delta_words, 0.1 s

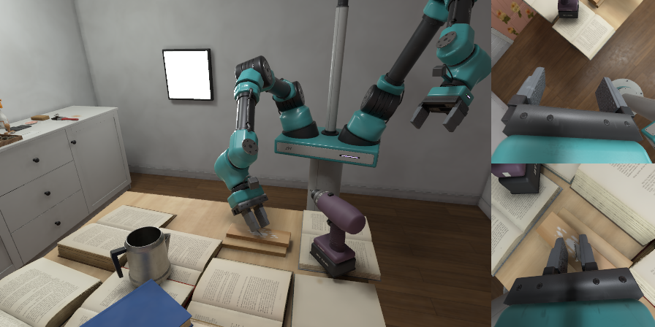R 26 478 663, 40 70 -59, -82 0 -57, 23. L 501 229 762, -57 74 -36, -34 18 92, 86. Camera 572, -1 40 91, 100 2 0

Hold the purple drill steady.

R right 1 up 19 away 7 tipright 1 open 40 L left 24 down 3 near 35 tipnear 5 cw 8 tipright 3
